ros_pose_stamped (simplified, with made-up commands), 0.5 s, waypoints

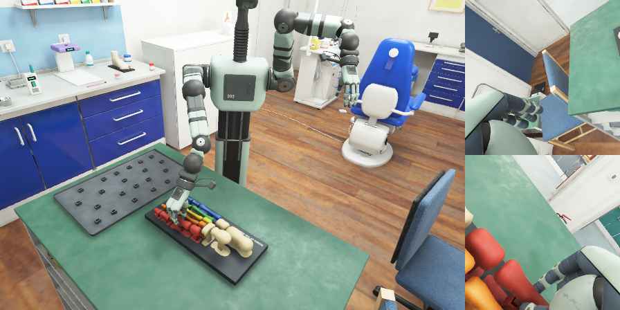R 693 -222 70, 3 2 -100, 81 -59 1, 5, tips 13 26 104, 13 51 105, 6 38 53, -8 36 47. L 436 353 428, 0 0 -100, -100 0 0, 81, tips 13 10 103, 18 -89 104, 3 -89 105, -11 -90 102. Base. Camera 1403 -106 796, -84 6 -54, 4 100 5
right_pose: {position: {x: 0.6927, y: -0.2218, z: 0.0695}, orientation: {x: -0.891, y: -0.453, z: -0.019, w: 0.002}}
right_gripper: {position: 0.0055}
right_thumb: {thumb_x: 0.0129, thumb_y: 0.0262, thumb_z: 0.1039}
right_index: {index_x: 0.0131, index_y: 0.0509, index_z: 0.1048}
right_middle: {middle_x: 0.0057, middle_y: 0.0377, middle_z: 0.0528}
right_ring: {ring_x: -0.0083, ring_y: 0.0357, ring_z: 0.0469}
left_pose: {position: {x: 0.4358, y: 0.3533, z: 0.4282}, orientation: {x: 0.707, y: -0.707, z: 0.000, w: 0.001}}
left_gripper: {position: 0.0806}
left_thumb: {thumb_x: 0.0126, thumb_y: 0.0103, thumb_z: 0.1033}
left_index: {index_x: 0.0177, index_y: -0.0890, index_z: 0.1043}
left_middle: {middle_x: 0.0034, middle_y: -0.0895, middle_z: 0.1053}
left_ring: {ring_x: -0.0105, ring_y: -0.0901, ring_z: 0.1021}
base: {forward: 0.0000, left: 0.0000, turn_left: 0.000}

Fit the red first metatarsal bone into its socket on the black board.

right_pose: {position: {x: 0.6923, y: -0.2215, z: 0.0629}, orientation: {x: -0.891, y: -0.453, z: -0.019, w: 0.002}}
right_gripper: {position: 0.0000}
right_thumb: {thumb_x: 0.0139, thumb_y: 0.0390, thumb_z: 0.0995}
right_index: {index_x: 0.0153, index_y: 0.0381, index_z: 0.1001}
right_middle: {middle_x: 0.0057, middle_y: 0.0377, middle_z: 0.0527}
right_ring: {ring_x: -0.0082, ring_y: 0.0357, ring_z: 0.0468}
left_pose: {position: {x: 0.4355, y: 0.3534, z: 0.4282}, orientation: {x: 0.707, y: -0.707, z: 0.000, w: 0.001}}
base: {forward: -0.0001, left: 0.0000, turn_left: 0.000}
